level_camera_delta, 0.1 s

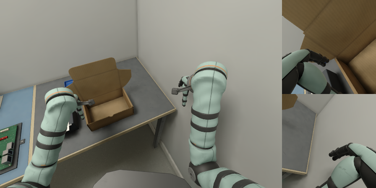R 168 410 334, 0 100 0, 7 0 100, 81, tips 13 -10 103, 18 89 104, 3 90 105. L -278 496 318, 0 100 0, 48 -1 -88, 81, tips 13 10 103, 18 -89 104, 3 -90 105. Base. Camera 656, 0 77 63, 100 0 0

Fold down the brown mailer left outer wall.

R500500500500500500500 L495518507501483501500 B500500500
